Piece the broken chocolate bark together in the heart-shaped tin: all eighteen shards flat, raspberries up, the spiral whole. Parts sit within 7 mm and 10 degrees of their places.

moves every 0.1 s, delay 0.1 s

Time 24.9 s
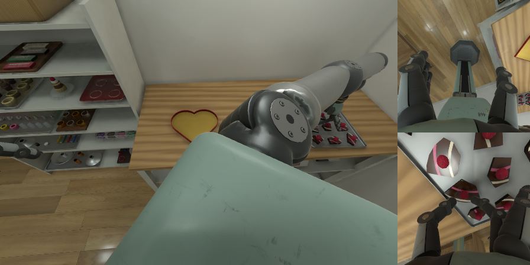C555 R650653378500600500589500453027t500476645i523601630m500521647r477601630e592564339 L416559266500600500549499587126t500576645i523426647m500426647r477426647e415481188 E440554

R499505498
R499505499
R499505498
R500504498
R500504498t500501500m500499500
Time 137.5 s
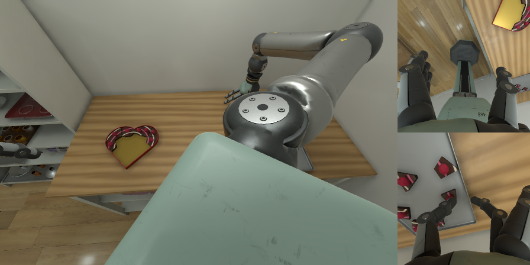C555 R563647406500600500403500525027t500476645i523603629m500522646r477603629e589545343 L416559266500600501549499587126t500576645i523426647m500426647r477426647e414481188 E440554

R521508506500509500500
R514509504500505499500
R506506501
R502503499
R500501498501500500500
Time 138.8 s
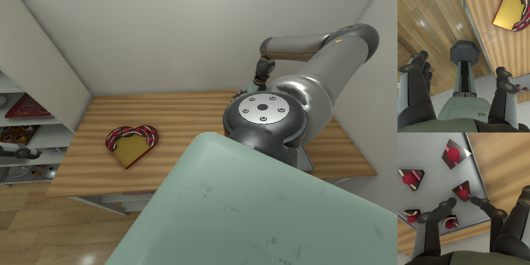C555 R572652408500600500407500536027t500476645i523603629m500522646r477603629e589546344 L416559266500600500549500587126t500576645i523426647m500426647r477426647e414481188 E440554

hold
hold
R500502499
R500506499
R500509498
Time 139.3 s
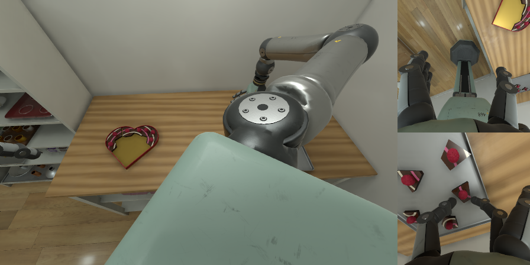C555 R572653408500600500407500536027t500476645i523603629m500522646r477603629e589546344 L416559266500600500549499587126t500576645i523426647m500426647r477426647e414481188 E440554

R500510498t500502500m500499500
R500508499t500505500m500496500
R500505499
R500503499t500505500m500496500
R500501499t500505500m500496500
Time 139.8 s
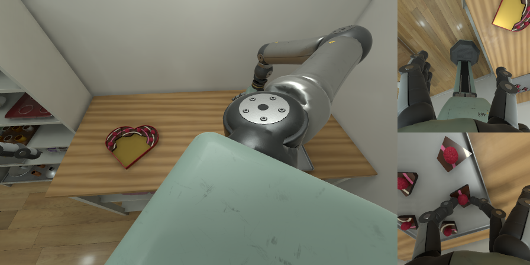C555 R572658408500600500407500536020t500480645i523603629m500518646r477603629e587547346 L416559266500600500549499587126t500576645i523426647m500426647r477426647e414481188 E440554

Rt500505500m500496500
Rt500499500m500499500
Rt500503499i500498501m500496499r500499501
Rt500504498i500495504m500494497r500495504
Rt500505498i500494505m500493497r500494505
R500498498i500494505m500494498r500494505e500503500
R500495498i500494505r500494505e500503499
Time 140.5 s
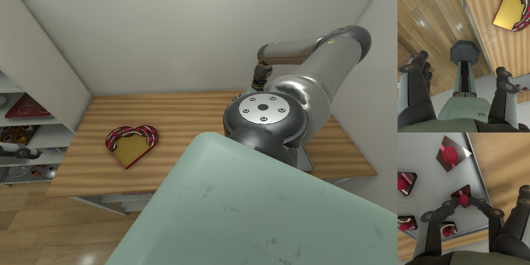C555 R572658408500600500407500536015t500483645i523599632m500516646r477599632e587547346 L416559266500600500549499587126t500576645i523426647m500426647r477426647e414481188 E440554

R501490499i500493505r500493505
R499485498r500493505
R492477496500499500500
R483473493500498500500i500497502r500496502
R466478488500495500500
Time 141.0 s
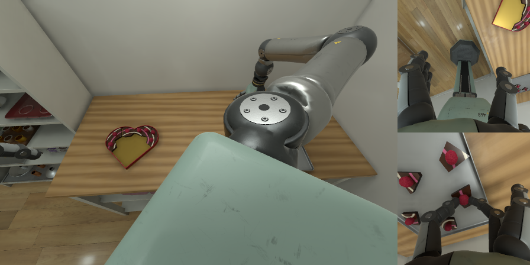C555 R570652408500600500407500535014t500483644i523590639m500516646r477590639e589546344 L416560266500600500549500587126t500576645i523426647m500426647r477426647e414482188 E440554

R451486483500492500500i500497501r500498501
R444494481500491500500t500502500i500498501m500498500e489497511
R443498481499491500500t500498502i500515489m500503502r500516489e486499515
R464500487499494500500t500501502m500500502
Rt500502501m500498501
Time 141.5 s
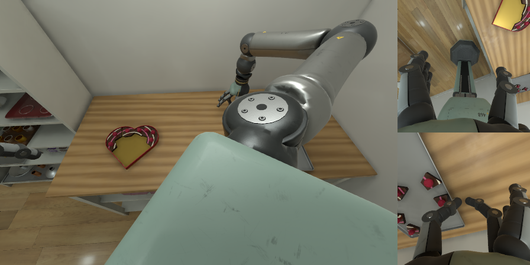C555 R545646399500600500403500523006t500487644i523591638m500511645r477591638e587545346 L416560266500600500549500587126t500576645i523426647m500426647r477426647e414482188 E440554

R501499498t500504500m500496500
R501499498500500500500t500505500m500495500
Rt500501500m500501500
R502496498501503500500t500494500m500506500
R506492497502506501500t500490500m500510500
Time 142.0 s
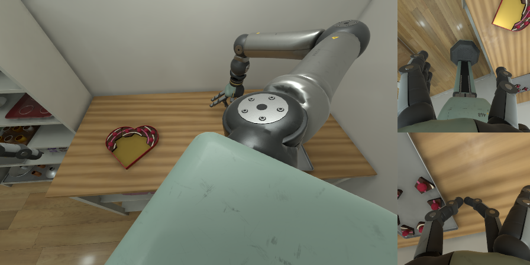C555 R541646398500600500402500520000t500490645i523602629m500508646r477602629e585545347 L416560266500600500549500587126t500576645i523426647m500426647r477426647e414482188 E440554

R513490495503512501500t500488500m500512500e510489488
R519492494505519501500t500491500e514487483
R525494492507526500500t500494500
R529496490508532499500
R532498489509535498500
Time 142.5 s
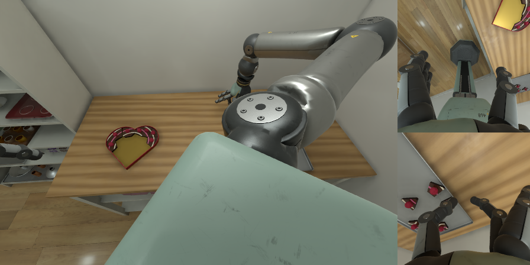C555 R549643396500600508412497548025t500478645i523602629m500521646r477603629e592541339 L416560266500600500549499587126t500576645i523426647m500426647r477426647e414482188 E440554

R533500489509536497500e515500477
R534500488509537495500e511500482
R533500489508537494500e506501490
R532500490507535493500e502500497
R530501491506532493500e497497504
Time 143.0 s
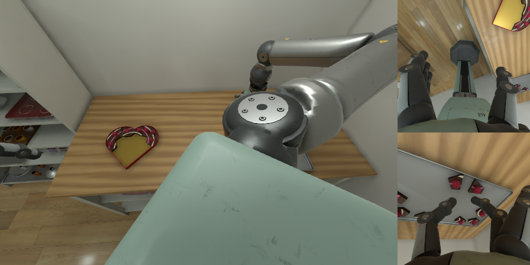C555 R568642392516597519461488592028t500477645i523602629m500522646r477603629e599540328 L416560266500600500549499587126t500576645i523426647m500426647r477426647e414482189 E440554

R526502492504528493500e492490511
R521503493503523494500e491493513
R516506495502518495500
R512508496501513496500
R507507497501507498500
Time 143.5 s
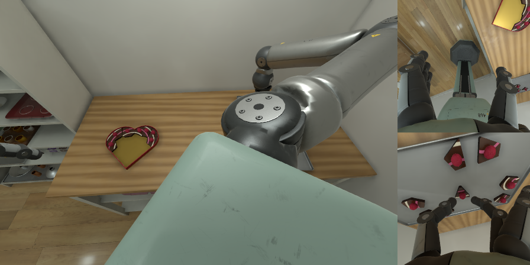C555 R581645388535593514508483598028t500476645i523602629m500522646r477603629e597538332 L416560266500600500549500587126t500576645i523426647m500426647r477426647e414482189 E440554

R504504498501503499500
R501502498
hold
hold
hold
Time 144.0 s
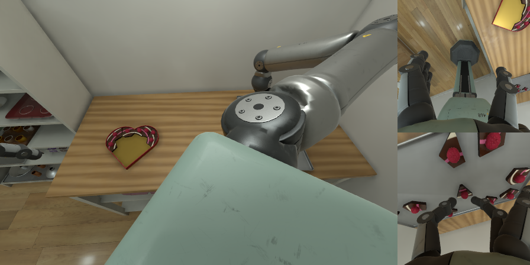C555 R583647387538592512514482597028t500476645i523602629m500522646r477603629e596539334 L416560266500600500549499587126t500576645i523426647m500426647r477426647e414482188 E440554

hold
R499500501500496502500
R497501503499491503500
R494501506498484505500
R491501509497479507500
R489502513496473508500
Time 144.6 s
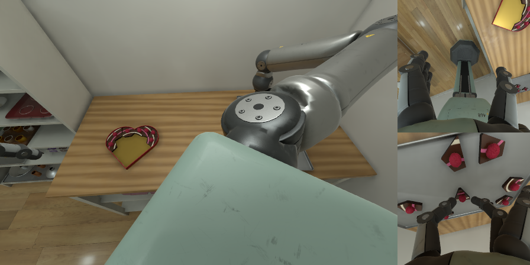C555 R581648389532594515502484599028t500476645i523602629m500522646r477603629e597538333 L416560266500600500549500587126t500576645i523426647m500426647r477426647e414482188 E440554

R487504516494468509500
R487504517493465509500e499502502
R486503517492464508500e494504510
R486503516491466507500
R488502515491469505500
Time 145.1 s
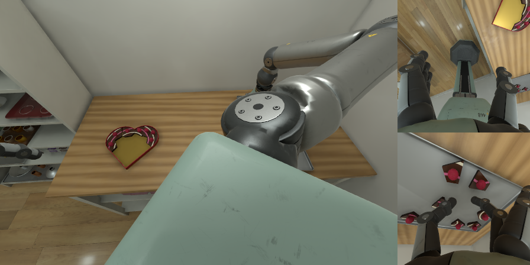C555 R574650398509599514447492584028t500476645i523602629m500522646r477603629e596537333 L416560266500600500549499587126t500576645i523426647m500426647r477426647e414482189 E440554

R490502513493474503500
R491501510494479502500
R494500507496484501500
R496500504497489500500
R497499502498493500500
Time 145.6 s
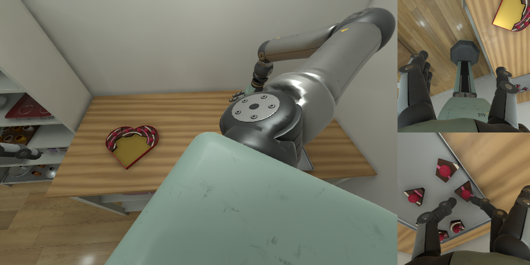C555 R568652405500600502415498552028t500476645i523602629m500522646r477603629e588538343 L416560266500600500549500587126t500576645i523426647m500426647r477426647e414482188 E440554

R499499501499496500500
hold
hold
hold
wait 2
R500503499
